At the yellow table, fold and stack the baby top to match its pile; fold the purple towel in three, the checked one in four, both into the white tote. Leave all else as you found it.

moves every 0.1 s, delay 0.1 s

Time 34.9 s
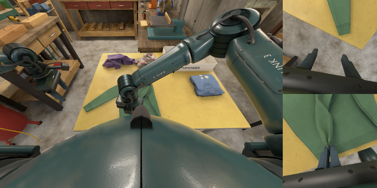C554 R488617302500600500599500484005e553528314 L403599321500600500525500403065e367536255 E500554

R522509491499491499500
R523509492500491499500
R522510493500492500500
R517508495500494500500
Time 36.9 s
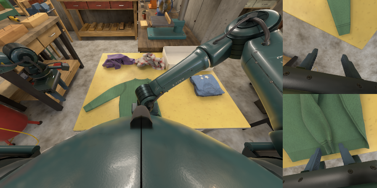C554 R503621297500600500600500503048e565528314 L403599321500600500525500403065e367536255 E500554

R504477500e506482496
R508475500
R513477501500501500503
R519481501
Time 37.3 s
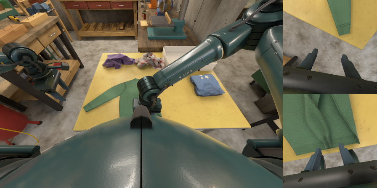C554 R506611297500600500600500502051e571520312 L403599321500600500525500403065e367536255 E500554

R526485501
R533488500
R540491500
R542493501e544492478
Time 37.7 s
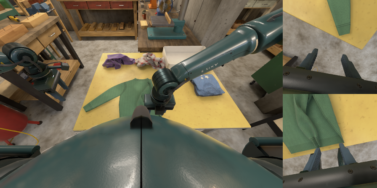C554 R518606297500600500600500502051e581516308 L403599321500600500525500403065e367536255 E500554

R536496501e534494480
R525499501
R513500501
hold
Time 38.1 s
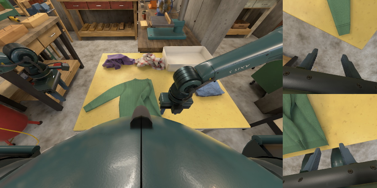C554 R532605298500600500600500502051e598515299 L403599321500600500525500403065e367536255 E500554

hold
hold
R497506499500498500497
R493512497500497500493
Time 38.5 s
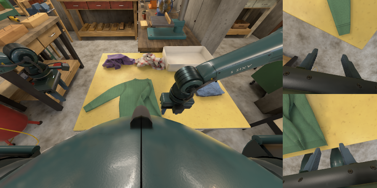C554 R532605298500600500600500503051e598515299 L403599321500600500525500403065e367536255 E500554

R489520495500495500500
R487525495500493500500
R490526496500494500500
R495523498500497500500
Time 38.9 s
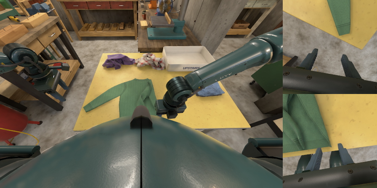C554 R527614296500600500599500511044e592520305 L403599321500600500525500403065e367536255 E500554

R498521499
R499519499
R500514499e502517501
R500508500e504515499
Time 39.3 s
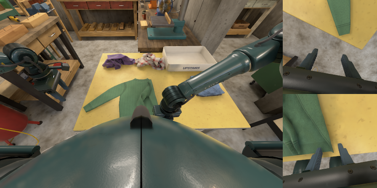C554 R526623295500600500599500513044e588527308 L403599321500600500525500403065e367536255 E500554

Re503508499 Le501498501
hold
hold
hold
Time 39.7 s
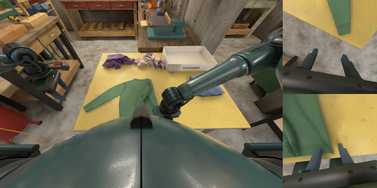C554 R526624296500600500599500512044e590531308 L403599321500600500525500403065e367536255 E500554

R500501500500499500488
R500502500500499500478
R500501500500500500500
R500500500
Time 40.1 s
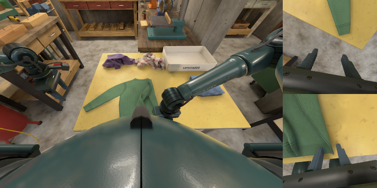C554 R526625296500600500599500513031e589531308 L403599321500600500525500403065e367536255 E500554

hold
R500500500500500500478
hold
hold
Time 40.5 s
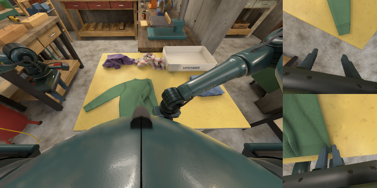C554 R526625295500600500599500513009e589531308 L403599321500600500525500403065e367536255 E500554

hold
hold
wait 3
R499497500500501498500
R498493500500501495500
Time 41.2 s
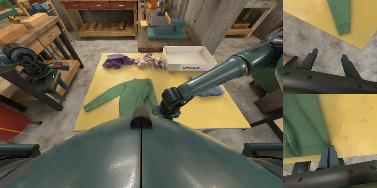C554 R526624295500600500599500513003e589531308 L403599321500600500525500403065e367536255 E500554

R495490501500502492500
R492489500500503489500
R491492500501503487500
R490494500501502487500
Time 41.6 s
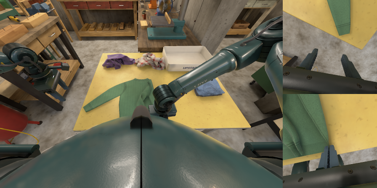C554 R523620295517599501598483509003e577528312 L403599321500600500525500403065e367536255 E500554

R489496500501502487500
R488498500501502487500
R488500500501502488500
R488502500501502488500
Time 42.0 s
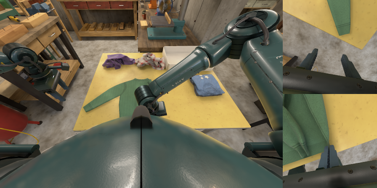C554 R518619295535594501593465505003e560529315 L403599321500600500525500403065e367536255 E500554

R488505500501502488500
R489508500501502488500
R491508499501501490500
R494506499501500494500
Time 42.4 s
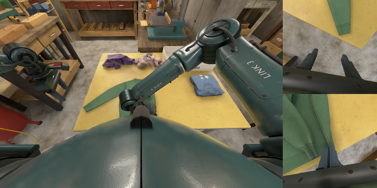C554 R514621295550587501587450503003e548533314 L403599321500600500525500403065e367536255 E500554

R497503500500500497500
hold
hold
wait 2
R500500500500500500514
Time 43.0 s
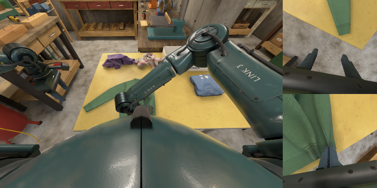C554 R512622295553585501585447503003e543535314 L403599321500600500525500403065e367536255 E500554

R500499500
hold
hold
hold
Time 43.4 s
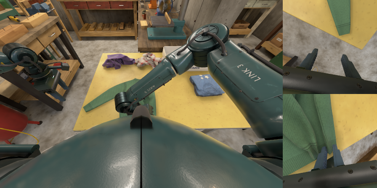C554 R512622295553585501585447503017e543535314 L403599321500600500525500403065e367536255 E500554

R500499500
R499497500
R497496500
R495493500500500500503
R491488501
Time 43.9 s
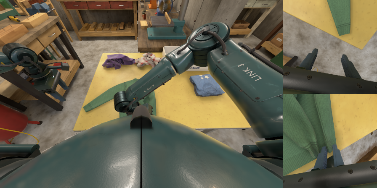C554 R511621295553585501585447503017e543534314 L403599321500600500525500403065e367536255 E500554

R489480501500500502504
R490472501499499504500
R499469501499497507503 L504500499500499500500
R511470502498495511500 L510501497500496500500
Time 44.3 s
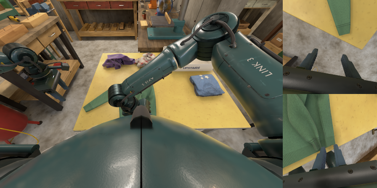C554 R507611295550587501587450504025e543529313 L403599321500600500525500403065e367536255 E500554

R520473504497494513504 L518503495500493500500
R526477504497494514500 L526505493500489500500
R529483504497494513503 L528509491499487500500
R531489505497494510500e557491487 L525512491499487500500
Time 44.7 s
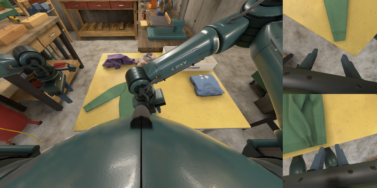C554 R518599297529596501595471515032e571519312 L414602318500600500540500408065e368536258 E500554

R531493506498493508500e551492483 L521514493500487500500
R532494506499493506500e549497481 L516516495500486500500
R534495506499493505505e549501477 L511518496500488500500
R536496507499492505500 L507522496500492500500
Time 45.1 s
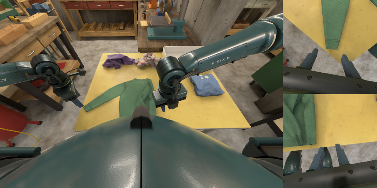C554 R531597300519598501595481524036e588517306 L420608316500600500555500417065e369538262 E500554

R538496508499492505500 L505522497500495500500
R540497508499493505500 L502518498500496500500
R542498509499493505505 L501511499
R544498509499492505500 Le500496502
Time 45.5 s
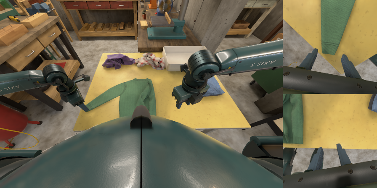C554 R550595304510600502593490537042e616521286 L422616315500600500562500421065e370540265 E500554

R547498509499492505500
R548499510499493505500
R543500509499494504503
R532500506499495502500
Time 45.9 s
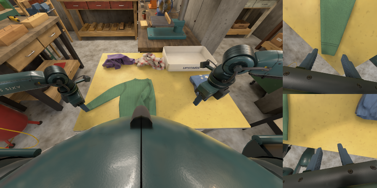C554 R567594308502600501589498545045e627526269 L422617315500600500562500421065e370539265 E500554

R519499504499497501500
hold
R501500501500499500500
hold
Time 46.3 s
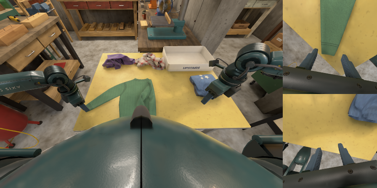C554 R574594309500600500587500549045e631530260 L422617315500600500562500421065e370539265 E500554

hold
L500505500
L499511500
L499515500500499500500
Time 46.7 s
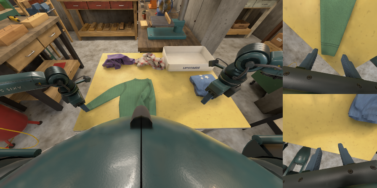C554 R574594309500600500587500549045e631530260 L422618315500600500562500421065e370539265 E500554

L499518500
L500515500
L500511499
L500506500
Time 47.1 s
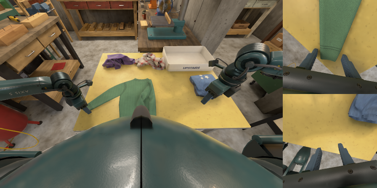C554 R574594309500600500587500549045e631530260 L422625315500600500562500422065e371542267 E500554

L500503500
L500502500
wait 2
R500500500 L500502500500500499491
hold
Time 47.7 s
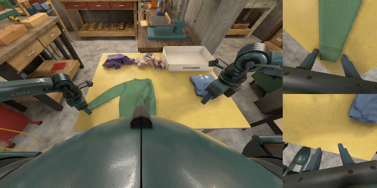C554 R574594309500600500587500549045e631530260 L422626315500600500562500422064e371542267 E500554

hold
hold
L501501499499501500490
hold
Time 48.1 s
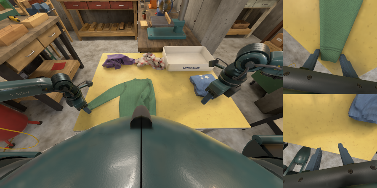C554 R574594309500600500587500549045e631530260 L422626315500600501562500422056e371542267 E500554

hold
hold
L501501499500500500490
hold
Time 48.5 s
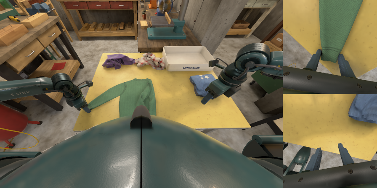C554 R574594309500600500587500549045e631530260 L422626315500600500562500422042e371542267 E500554

hold
hold
hold
L499501500500500500490
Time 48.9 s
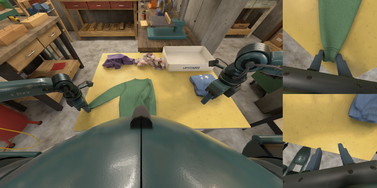C554 R574594309500600500587500549045e631530260 L422626315500600500562500421036e371542267 E500554

L499501500500500500490
hold
hold
L500501500499500500490
L500501500499500500490
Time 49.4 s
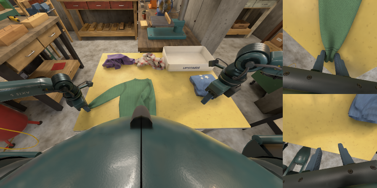C554 R574594309500600500587500549045e631530260 L422626315500600500562500421026e371542267 E500554

hold
hold
L501502499500500500492
L501502499500500499492
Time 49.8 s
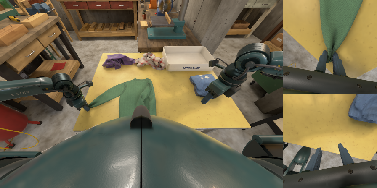C554 R574594309500600500587500549045e631530260 L422626315500600500562500422013e371542267 E500554

L500501499500500499495
hold
hold
hold
hold
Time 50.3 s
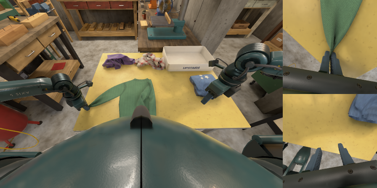C554 R574594309500600500587500549045e631530260 L422626315500600501562500422005e371542267 E500554

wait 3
L502495500499499500500
L504487500499498500500
L507477501500497500500
L511470502500496500500
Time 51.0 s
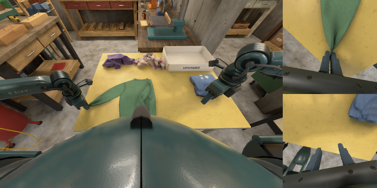C554 R574594309500600500587500549045e631530260 L423622315500600500564500423005e371541267 E500554

L514467502500495500500
L517468502500493500500
L520470501500490500500
L522470501500489500500
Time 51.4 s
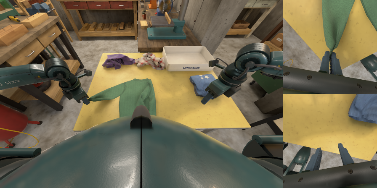C554 R574594309500600500587500549045e631530260 L431606315500600500572500431005e372538269 E500554

L525471501500489500500
L527474501499490500500e512487521
Re499497501 L528477501499490500500
L528480501500489500500
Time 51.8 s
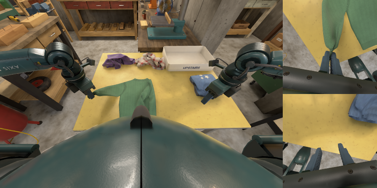C554 R574594309500600500587500549045e631530260 L441595316500600500581500441005e375534276 E500554

L530483500500487500500
L531486500500487500500
L534487501500486500500
L535488500500486500500
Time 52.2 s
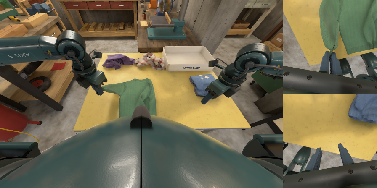C554 R574594309500600500587500549045e631529260 L454589316500600500591500458005e383530286 E500554

L535489500500486499500
L535491500500486499500
L536493500500486500500
L536496500500486500500
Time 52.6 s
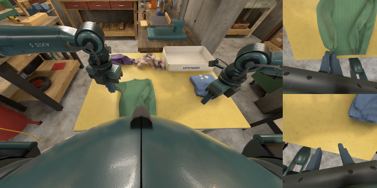C554 R574594309500600500587500549045e631529260 L472584316500600500598500480005e398526300 E500554

L535499500500487500500
L535502500500487500500
L535506500500488499500e533498515
L536509500500488499500
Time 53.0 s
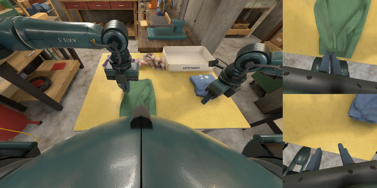C554 R574594309500600500587500549045e631529260 L485584315500600500600500498005e409525306 E500554

L535511500500489500500
L534512500500489500500
L534513500500488500500
L533514500501488500500
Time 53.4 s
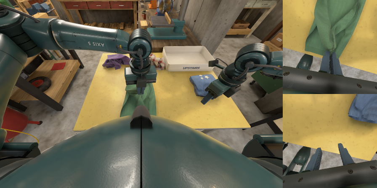C554 R574594309500600500587500549045e631529260 L503590315500600499599501517005e428527312 E500554

L532516500501490499500
L531516500500493499500
L530518500500494500500
L529520500500493500500
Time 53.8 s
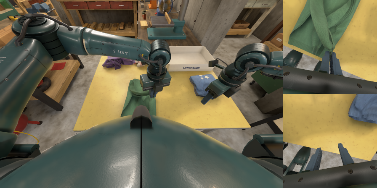C554 R574594309500600500587500549045e631529260 L517597315500600500596500529005e442532314 E500554

L528523500500493500500
L526524500501494500500
L521519500501495499500
L513512501500496499500
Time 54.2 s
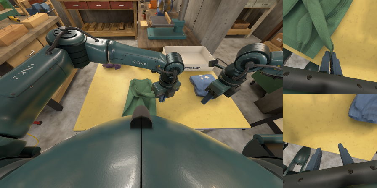C554 R574594309500600500587500549045e631529260 L527606315499600500593501537005e452536314 E500554

L506506501
hold
hold
hold
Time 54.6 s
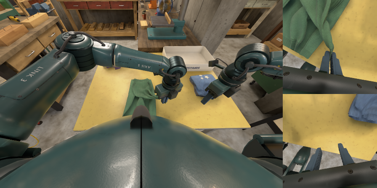C554 R574594309500600500587500549045e631529260 L529608316500600500592500540005e455539313 E500554

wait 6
L503503496
L504506492500501500500
L500508488500503500500
L493508484500505500500
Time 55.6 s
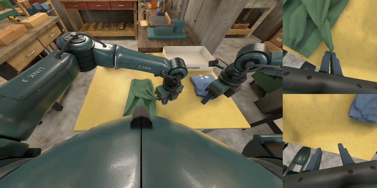C554 R574594309500600500587500549045e631529260 L530609314500600500592500539005e456539313 E500554

R500500500 L485507483500506500500
L479506484500506500500
L477505485500506500500
L477504487500506500500
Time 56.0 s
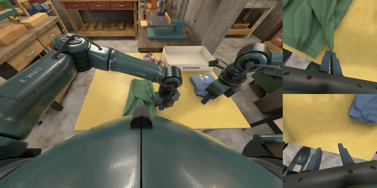C554 R574594309500600500587500549045e631529260 L523613306500600500595500530005e449540314 E500554

L477503488500507500500
L477504490499507500500
L476505491499507500500e482495500
L477506492500507501500e482495500
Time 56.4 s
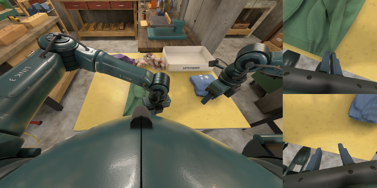C554 R574594309500600500587500549045e631529260 L513615302501600500598500520005e440539314 E500554

L478507493500507500500
L477509493500507500500
L477511493500507500500
L479511494500507500500
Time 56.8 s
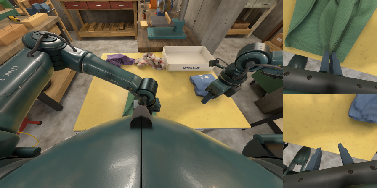C554 R574594309500600500587500549045e631529260 L504617299500600500599500511005e434539314 E500554

L483509496500505500500
L488506498500503500500
L494503499
L499501500500501501500
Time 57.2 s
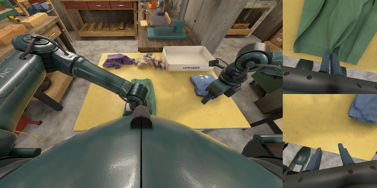C554 R574594309500600500587500549045e631529260 L496621297501600500600499503005e427540313 E500554

hold
L500500500
hold
hold
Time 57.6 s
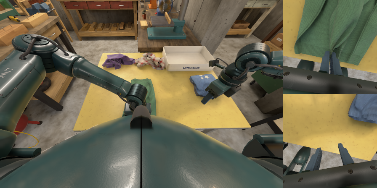C554 R574594309500600500587500549045e631529260 L496622297500600500600500502005e427540313 E500554

hold
L500500500500500500515
hold
hold
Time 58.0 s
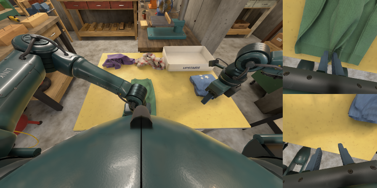C554 R574594309500600500587500549045e631529260 L496622297500600500600500502020e427540313 E500554

hold
L500500500500500499516
hold
L500499500500500500500
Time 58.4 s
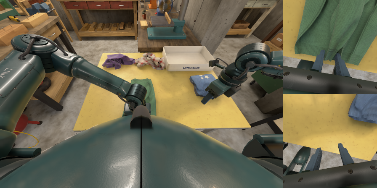C554 R574594309500600500587500549045e631529260 L496622297500600500600500503033e427540313 E500554

hold
hold
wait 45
L500500500500500500506
L500499500
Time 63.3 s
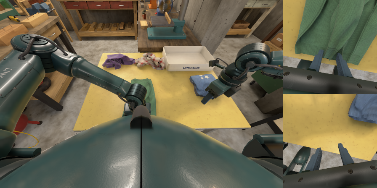C554 R574594309500600500587500549045e631529260 L496621297500600500600500503036e427540313 E500554

L500497500
L500491500
L499484500
L497478501
